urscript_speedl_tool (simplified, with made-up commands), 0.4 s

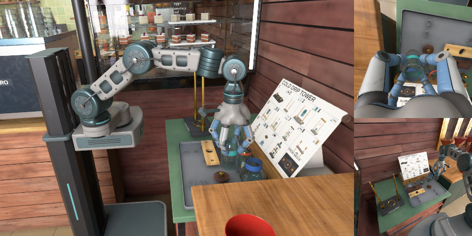R 160 423 705, 0 100 0, 56 0 83, 50, tips 0 -35 156, 35 0 157, 0 34 157, -34 0 157. Camera 625, -2 41 91, 100 4 0

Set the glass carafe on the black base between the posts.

speedl(in_tool([0.000, 0.000, -0.004, 0.00, 0.00, 0.00]), a=5)
rq_move(200)
set_thumb([0.000, 0.000, 0.000])
set_index([0.000, 0.000, 0.000])
set_middle([0.000, 0.000, 0.000])
set_ring([0.000, 0.000, 0.000])
